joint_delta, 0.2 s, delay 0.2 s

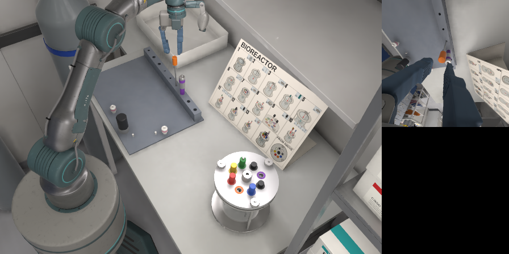R joints -3 39 66 -9 89 149, 635 -11 243, -23 -17 -96, 57 -82 1, 28. Torso joints 174. Base. Camera -248 -668 1223, 50 34 -80, 56 -83 0

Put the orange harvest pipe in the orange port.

R498505521499475501500 B500500500
